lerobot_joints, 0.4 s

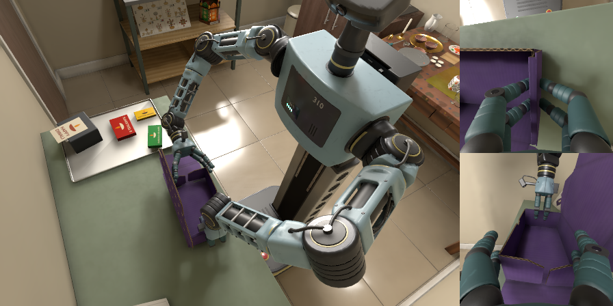R joints 40 60 -83 86 -9 55 133, 399 -135 882, 7 98 -17, 99 -5 12, 112, tips 18 -67 131, 19 66 131, -19 67 131, -19 -66 131. L joints 96 25 -128 99 -86 48 155, 431 77 852, -1 -12 -99, 9 99 -12, 3, tips 18 10 128, 19 -10 129, -19 -9 128, -19 10 128. Torso joints 750. Base. Camera 586 358 1723, -33 -49 -81, -88 48 7
{"right_j1.pos": 39.5, "right_j2.pos": 59.9, "right_j3.pos": -83.1, "right_j4.pos": 86.1, "right_j5.pos": -9.3, "right_j6.pos": 54.6, "right_j7.pos": 133.2, "right_grip.pos": 100, "right_thumb_x.pos": 18.4, "right_thumb_y.pos": -66.7, "right_thumb_z.pos": 130.9, "right_index_x.pos": 18.6, "right_index_y.pos": 66.2, "right_index_z.pos": 131.0, "right_middle_x.pos": -18.6, "right_middle_y.pos": 66.9, "right_middle_z.pos": 130.9, "right_ring_x.pos": -18.6, "right_ring_y.pos": -66.5, "right_ring_z.pos": 130.9, "left_j1.pos": 96.2, "left_j2.pos": 24.8, "left_j3.pos": -128.0, "left_j4.pos": 99.0, "left_j5.pos": -86.2, "left_j6.pos": 47.7, "left_j7.pos": 154.7, "left_grip.pos": 3, "left_thumb_x.pos": 18.3, "left_thumb_y.pos": 10.1, "left_thumb_z.pos": 128.1, "left_index_x.pos": 18.6, "left_index_y.pos": -9.6, "left_index_z.pos": 128.6, "left_middle_x.pos": -18.6, "left_middle_y.pos": -9.3, "left_middle_z.pos": 128.5, "left_ring_x.pos": -18.6, "left_ring_y.pos": 10.3, "left_ring_z.pos": 128.4, "t1.pos": 749.8, "forward.pos": 0.0, "left.pos": 0.0, "turn_left.pos": 0.0}

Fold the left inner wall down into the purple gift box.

{"right_j1.pos": 40.4, "right_j2.pos": 60.5, "right_j3.pos": -83.4, "right_j4.pos": 87.2, "right_j5.pos": -9.3, "right_j6.pos": 54.4, "right_j7.pos": 135.6, "right_grip.pos": 94, "right_thumb_x.pos": 18.4, "right_thumb_y.pos": -60.7, "right_thumb_z.pos": 130.9, "right_index_x.pos": 18.6, "right_index_y.pos": 61.2, "right_index_z.pos": 131.0, "right_middle_x.pos": -18.6, "right_middle_y.pos": 59.4, "right_middle_z.pos": 130.9, "right_ring_x.pos": -18.6, "right_ring_y.pos": -65.6, "right_ring_z.pos": 131.0, "left_j1.pos": 96.8, "left_j2.pos": 20.8, "left_j3.pos": -128.7, "left_j4.pos": 97.4, "left_j5.pos": -86.6, "left_j6.pos": 51.2, "left_j7.pos": 157.6, "left_grip.pos": 0, "left_thumb_x.pos": 18.3, "left_thumb_y.pos": 3.1, "left_thumb_z.pos": 125.6, "left_index_x.pos": 18.6, "left_index_y.pos": 6.9, "left_index_z.pos": 120.6, "left_middle_x.pos": -18.6, "left_middle_y.pos": 6.2, "left_middle_z.pos": 120.5, "left_ring_x.pos": -18.6, "left_ring_y.pos": -5.2, "left_ring_z.pos": 121.4, "t1.pos": 749.5, "forward.pos": 0.0, "left.pos": -0.1, "turn_left.pos": 0.0}
